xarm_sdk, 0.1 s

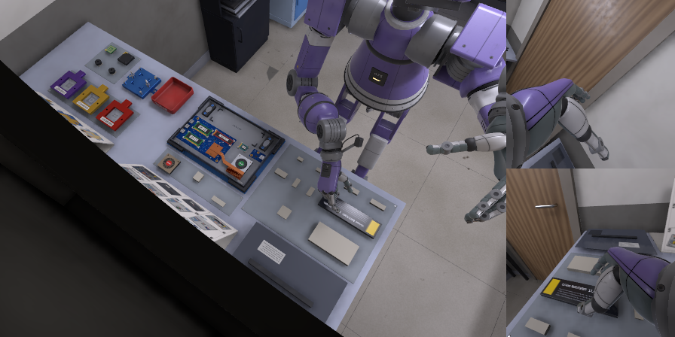R 385 106 71, -1 60 -80, 100 0 -2, 42, tips 15 7 124, 15 86 126, 6 43 74, -10 40 66. L 486 247 576, 79 -56 -24, -56 -83 5, 96, tips 15 12 123, 21 -106 124, 4 -106 125, -13 -107 122. Base. Camera 848 133 1089, -35 -28 -90, -58 81 -3
right.set_servo_cartesian([384.8, 106.2, 71.2, -178.8, -37.2, 89.5])
right.set_gripper_position(376)
right.move_thumb(15.2, 7.0, 124.3)
right.move_index(15.1, 85.9, 125.5)
right.move_middle(6.4, 43.1, 74.0)
right.move_ring(-9.8, 40.0, 65.7)
left.set_servo_cartesian([486.5, 247.0, 575.8, 169.3, -75.6, -23.9])
left.set_gripper_position(850)
left.move_thumb(15.1, 12.0, 123.1)
left.move_index(21.1, -105.7, 124.2)
left.move_middle(4.0, -106.2, 125.3)
left.move_ring(-12.6, -106.9, 121.5)
base.move(0.0, 0.0, 0.0)

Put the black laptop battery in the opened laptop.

right.set_servo_cartesian([389.6, 139.2, 53.0, -179.3, -36.2, 89.7])
right.set_gripper_position(373)
right.move_thumb(15.7, 7.5, 124.3)
right.move_index(15.1, 86.0, 125.5)
right.move_middle(6.4, 43.1, 74.1)
right.move_ring(-9.8, 40.1, 65.3)
left.set_servo_cartesian([486.4, 246.7, 576.4, 169.3, -75.6, -24.0])
base.move(0.1, -0.1, 0.0)
